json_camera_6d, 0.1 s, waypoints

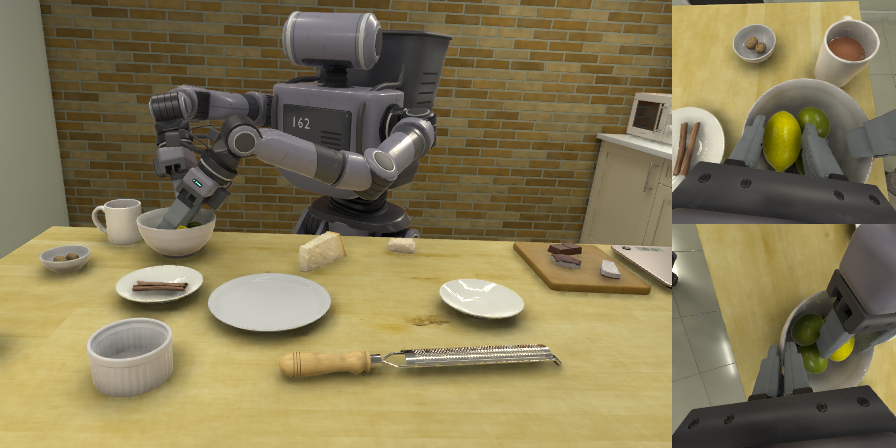R -291 -25 970, 20 98 -4, 1 -4 -100, 9. L -295 5 886, -63 76 17, 7 -16 98, 47. Camera 362, 5 -95 -32
{"right": {"position": [-0.291, -0.025, 0.970], "rotation": [0.980, -0.200, 0.018, 0.009, -0.045, -0.999], "gripper": 0.009}, "left": {"position": [-0.295, 0.005, 0.886], "rotation": [-0.772, -0.634, -0.047, 0.075, -0.164, 0.984], "gripper": 0.047}}

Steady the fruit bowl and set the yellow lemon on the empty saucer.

{"right": {"position": [-0.291, -0.026, 0.970], "rotation": [0.980, -0.200, 0.017, 0.007, -0.051, -0.999], "gripper": 0.007}, "left": {"position": [-0.293, -0.033, 0.873], "rotation": [-0.773, -0.633, -0.051, 0.078, -0.174, 0.982], "gripper": 0.045}}
